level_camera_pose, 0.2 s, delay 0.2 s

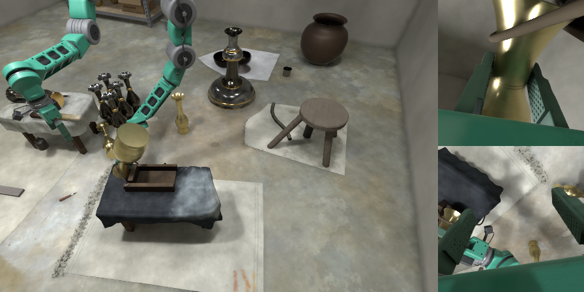R -622 664 678, 0 100 0, -80 0 60, 104. L -390 773 597, -1 1 -100, 89 45 -1, 41. Base. Camera 1168, -1 74 67, 100 1 0
R344666420500600500420500560104 L402693399499501400589545499041 B500500500

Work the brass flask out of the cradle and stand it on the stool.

R344666419 L410686399499500400595531499032
